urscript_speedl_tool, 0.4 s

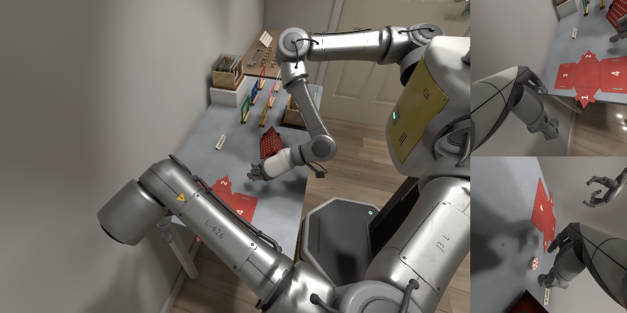R 54 632 512, -47 67 57, -79 -4 -61, 35, tips 13 16 134, 16 86 136, 6 47 80, -11 43 72. L -186 530 268, 3 100 -8, 36 -9 -93, 39, tips 13 -13 128, 16 -89 129, 7 -47 80, -11 -43 71. Base. Camera 678, -3 74 67, 100 4 0

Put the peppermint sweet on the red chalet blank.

speedl(in_tool([0.028, 0.000, 0.057, 0.00, 0.00, 0.00]), a=5) # right
rq_move(188) # right
set_thumb([-0.001, 0.003, 0.000]) # right
set_index([0.000, -0.015, -0.002]) # right
set_middle([0.000, 0.000, 0.000]) # right
set_ring([0.000, 0.000, 0.000]) # right
speedl(in_tool([0.000, 0.000, 0.000, 0.00, 0.00, 0.00]), a=5) # left
rq_move(159) # left
set_thumb([0.000, 0.000, 0.000]) # left
set_index([0.000, 0.000, 0.000]) # left
set_middle([0.000, 0.000, 0.000]) # left
set_ring([0.000, 0.000, 0.000]) # left
set_base([0.000, 0.000, 0.000])
